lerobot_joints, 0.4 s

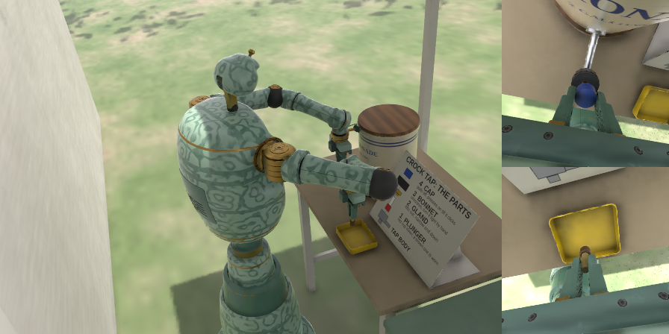R joints 92 65 -120 131 -134 80 -115, 308 -276 127, -1 1 -100, -30 -95 0, 10. L joints 86 -1 -97 72 114 -97 85, 458 -59 171, 0 0 -100, -32 -95 0, 29. Torso joints 417. Base. Camera -660 -1300 1341, 41 72 -56, 82 -56 -13
{"right_j1.pos": 92.3, "right_j2.pos": 65.5, "right_j3.pos": -119.6, "right_j4.pos": 131.1, "right_j5.pos": -134.0, "right_j6.pos": 80.0, "right_j7.pos": -115.2, "right_grip.pos": 10, "left_j1.pos": 85.9, "left_j2.pos": -1.0, "left_j3.pos": -97.2, "left_j4.pos": 72.3, "left_j5.pos": 113.7, "left_j6.pos": -96.7, "left_j7.pos": 85.1, "left_grip.pos": 26, "t1.pos": 416.9, "forward.pos": 0.0, "left.pos": 0.0, "turn_left.pos": 0.0}

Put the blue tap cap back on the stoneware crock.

{"right_j1.pos": 92.3, "right_j2.pos": 65.5, "right_j3.pos": -119.6, "right_j4.pos": 131.1, "right_j5.pos": -134.0, "right_j6.pos": 80.0, "right_j7.pos": -115.2, "right_grip.pos": 0, "left_j1.pos": 84.8, "left_j2.pos": -1.0, "left_j3.pos": -97.5, "left_j4.pos": 71.8, "left_j5.pos": 112.5, "left_j6.pos": -95.9, "left_j7.pos": 84.5, "left_grip.pos": 15, "t1.pos": 416.9, "forward.pos": 0.1, "left.pos": 0.0, "turn_left.pos": 0.0}
